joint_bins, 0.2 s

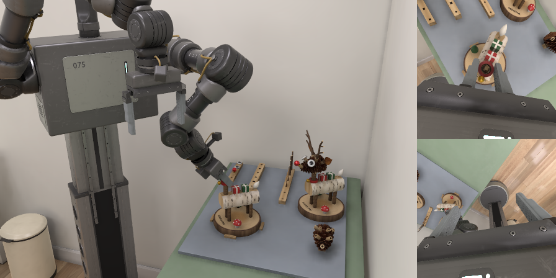R joints 142 -11 -137 83 -34 57 -169, 527 3 1353, 0 0 -100, 0 -100 0, 110. L joints 98 1 -142 128 -76 -3 121, 349 304 1038, -1 63 -78, 100 1 0, 30. Torso joints 921. Base. Camera 1314 -322 1662, -80 47 -38, 51 86 -2

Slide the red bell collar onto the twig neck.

128 128 128 128 128 128 128 255 127 128 128 127 128 128 127 58 128 128 128 128
